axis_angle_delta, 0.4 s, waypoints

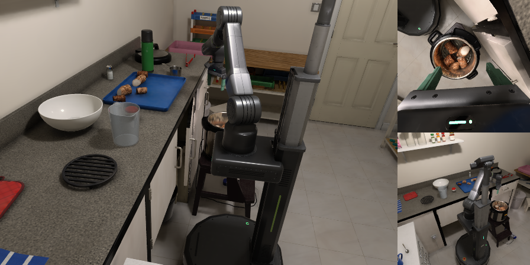R 203 -578 985, 0 0 -100, 79 -61 0, 97. Base. Camera 154 1137 1640, 7 -86 -50, -99 -11 6

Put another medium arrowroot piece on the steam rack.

position: 9.9 7.6 8.7; rotation: -0.17 -0.18 0.97 1.3; gripper: 9.1
